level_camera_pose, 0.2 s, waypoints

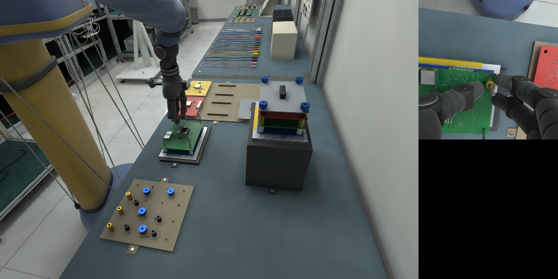R -153 469 742, -3 100 9, 16 -8 98, 13, tips 0 -18 177, 15 18 178, -15 17 178. Base. Camera 538, -4 62 78, 100 7 0
R462617435497600509516492598013t500500500i500500500m500500500 B500500500

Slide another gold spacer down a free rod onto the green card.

R462613435497600509516492598013
